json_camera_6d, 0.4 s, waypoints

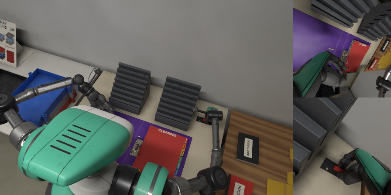R 359 132 1340, -2 63 78, 36 -72 59, 9, tips 15 35 124, 23 59 125, 6 59 125, -9 41 59, -20 37 55. L -173 63 1126, 71 60 -37, -14 -40 -91, 7, tips 14 -35 124, 24 -58 126, 6 -58 125, -10 -40 66, -21 -39 60. Base. Camera 1137, 2 -62 -78
{"right": {"position": [0.359, 0.132, 1.340], "rotation": [-0.934, -0.293, 0.207, 0.358, -0.722, 0.593], "gripper": 0.009, "thumb": [0.015, 0.035, 0.124], "index": [0.023, 0.059, 0.125], "middle": [0.006, 0.059, 0.125], "ring": [-0.009, 0.041, 0.059], "little": [-0.020, 0.037, 0.055]}, "left": {"position": [-0.173, 0.063, 1.126], "rotation": [0.695, -0.691, 0.201, -0.136, -0.400, -0.906], "gripper": 0.007, "thumb": [0.014, -0.035, 0.124], "index": [0.024, -0.058, 0.126], "middle": [0.006, -0.058, 0.125], "ring": [-0.010, -0.040, 0.066], "little": [-0.021, -0.039, 0.060]}, "base": [0.000, 0.000, 0.000]}

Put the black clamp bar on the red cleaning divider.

{"right": {"position": [0.355, 0.134, 1.300], "rotation": [-0.934, -0.292, 0.208, 0.358, -0.722, 0.593], "gripper": 0.000, "thumb": [0.016, 0.050, 0.119], "index": [0.022, 0.050, 0.122], "middle": [0.006, 0.051, 0.121], "ring": [-0.009, 0.041, 0.058], "little": [-0.019, 0.037, 0.055]}, "left": {"position": [-0.172, 0.063, 1.126], "rotation": [0.696, -0.691, 0.195, -0.137, -0.395, -0.908], "gripper": 0.006, "thumb": [0.015, -0.036, 0.124], "index": [0.024, -0.058, 0.126], "middle": [0.006, -0.058, 0.125], "ring": [-0.010, -0.040, 0.066], "little": [-0.021, -0.039, 0.059]}, "base": [0.000, 0.000, 0.000]}
